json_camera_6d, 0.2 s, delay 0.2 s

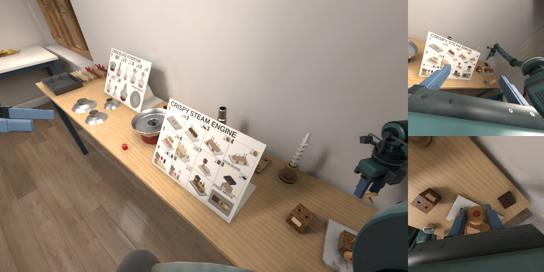R 489 167 565, 5 84 55, 98 -15 13, 42. L -326 -33 368, 91 0 41, 40 25 -88, 110. Base. Head -17 41. Camera 1431, 0 -75 -66
{"right": {"position": [0.489, 0.167, 0.565], "rotation": [-0.193, -0.528, 0.827, 0.980, -0.149, 0.133], "gripper": 0.042}, "left": {"position": [-0.326, -0.033, 0.368], "rotation": [0.103, -0.967, -0.233, 0.399, 0.255, -0.881], "gripper": 0.110}, "base": [0.000, 0.000, 0.000], "head": [-0.299, 0.722]}

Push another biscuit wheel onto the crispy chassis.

{"right": {"position": [0.490, 0.212, 0.579], "rotation": [0.276, -0.346, 0.897, 0.961, 0.085, -0.263], "gripper": 0.036}, "left": {"position": [-0.327, -0.033, 0.368], "rotation": [0.103, -0.967, -0.233, 0.399, 0.254, -0.881], "gripper": 0.110}, "base": [0.000, 0.000, 0.000], "head": [-0.298, 0.722]}
